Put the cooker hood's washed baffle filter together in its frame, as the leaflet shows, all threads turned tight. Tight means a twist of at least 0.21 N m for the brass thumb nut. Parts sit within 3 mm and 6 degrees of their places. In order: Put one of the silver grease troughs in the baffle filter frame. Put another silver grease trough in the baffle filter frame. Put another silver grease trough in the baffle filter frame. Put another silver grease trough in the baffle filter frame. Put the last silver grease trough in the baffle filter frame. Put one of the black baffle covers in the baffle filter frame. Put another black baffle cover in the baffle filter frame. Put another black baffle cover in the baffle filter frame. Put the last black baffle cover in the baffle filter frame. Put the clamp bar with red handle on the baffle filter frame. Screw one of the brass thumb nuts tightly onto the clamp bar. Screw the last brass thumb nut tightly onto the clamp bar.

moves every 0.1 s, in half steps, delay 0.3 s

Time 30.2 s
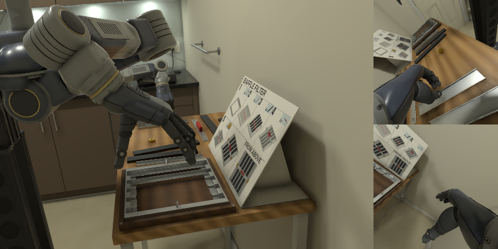C520 R482560372500600500598500518096t515488623i521606624m504606625r487607622l472604602e478515434 L462619601501600500483500599008t515465625i523442625m506442626r490460566l479461560e392571598

hold
hold
L498498496
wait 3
L499514498
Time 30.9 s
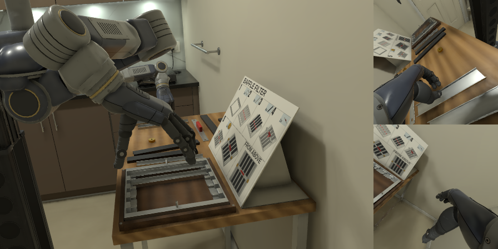C520 R482560372500600500598500518096t515488623i521606624m504606625r487607622l472604602e478515434 L462619600501600500483500599008t515465625i523442625m506442626r490460566l479461560e392571598

L498530496
L498530496
L497522499
L497512499
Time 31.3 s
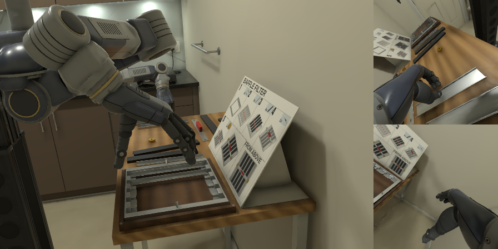C520 R482560372500600500598500518096t515488623i521606624m504606625r487607622l472604602e478515434 L462623600501600500483500599008t515465625i523442625m506442626r490460566l479461560e392573598

hold
hold
Lt501500500
Lt501495500i500503500m500505500
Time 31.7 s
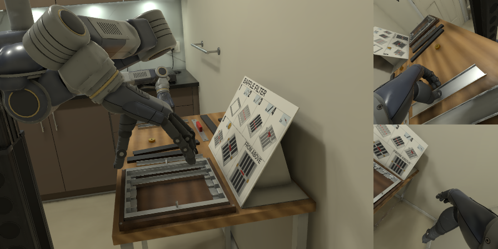C520 R481560372500600500598500518096t515488623i521606624m504606625r487607622l472604602e478515434 L462625600501600500483500599008t514465625i523442625m506442626r490460566l479461560e392574597

Lt501494500i500504500m500506500
Lm500506500
Li500501500m500502499
Lt501492497i499502499m499504497r500500499l500500499
Lt501487495i499505498m499507496r500500497l500500497
Lt502483493i499507497m499509495
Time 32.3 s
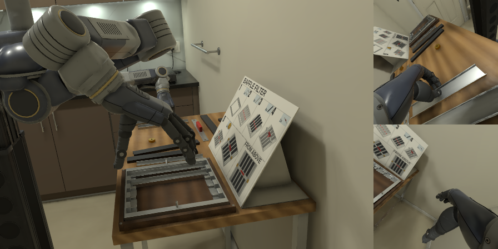C520 R481560372500600500598500518096t515488623i521606624m504606625r487607622l472604602e478515434 L462625600501600500483500599001t515461625i524445625m507445626r490460566l479461560e392574597

Lt502485494i499507497r500500497l501500497
Li499507497m499509496r500500497l501499497
hold
Lr500500497l500500498
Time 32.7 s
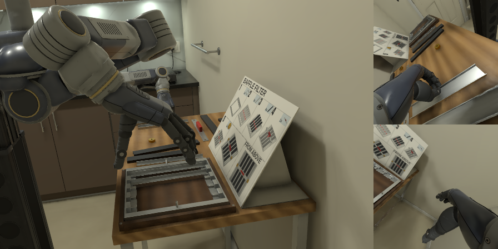C520 R482560372500600500598500518096t515488623i521606624m504606625r487607622l472604602e478515434 L462625600501600500483500599000t515458624i523446625m506446625r490460563l479461557e392574597

L497500499r500500497l500500498
L498488501e501488506
L497472499r499499497l500499498
L499446494500500500500
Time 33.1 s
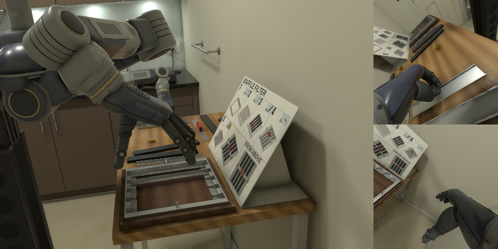C520 R482560372500600500598500518096t515488623i521606624m504606625r487607622l472604602e478515434 L462625600501600500483500599000t515458624i524446625m505446625r491460560l479461554e392574597

L499428485
L503432461503500501500
L506448435t501485494m500508496r500499499l500499499e495492503
L510472404503500501500e495504498
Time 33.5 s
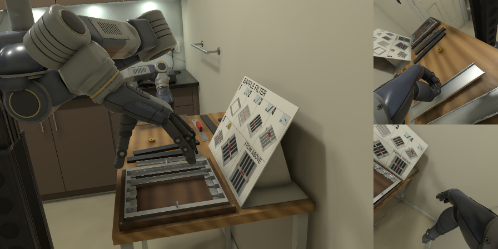C520 R482560372500600500598500518096t515488623i521606624m504606625r487607622l472604602e478515434 L463615599500600500483500599000t515458624i524446625m505447625r490459557l479460552e391570599

L514490380504500500500e501516493
L516498366504500500500e514522491
L515498364504500500500e527518492
L515500364503500501500e539514493
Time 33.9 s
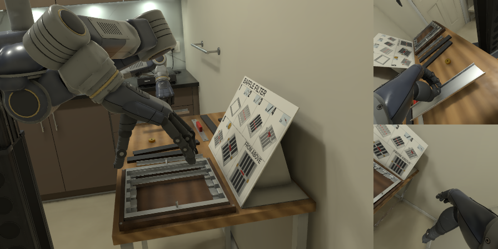C520 R482560372500600500598500518096t515488623i521606624m504606625r487607622l472604602e478515434 L465608579500600503483497599000t515458624i524446625m506447625r490458556l478459551e390571598

L517500363503500501500e553512490
L516500362504500500500e566506489
L515498364504500500500e577500485
L515498364504500500500e589498477
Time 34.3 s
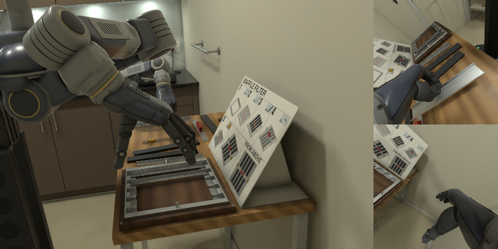C520 R482560372500600500598500518096t515488623i521606624m504606625r487607622l472604602e478515434 L469608549499600507483493598000t515458624i524446625m506447625r490458556l478459551e399574597

L517498363504500498500e600494468
L517498363504500498500e607490455
L515500364504500500500e611488440
L516500366504498500500e609486426
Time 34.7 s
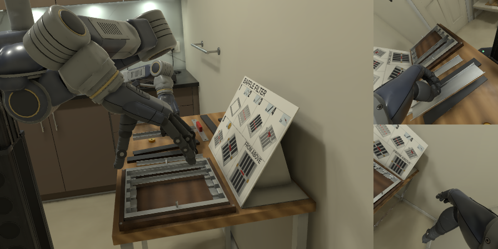C520 R482560372500600500598500518096t515488623i521606624m504606625r487607622l472604602e478515434 L472608519498599511484489598000t515458624i524446625m506447625r490458556l478459551e418573591

L518498365504498500500e604484412
L517498363504500498500e597480401
L518498365504500498500e585478391
L516500375504500500500e569480389
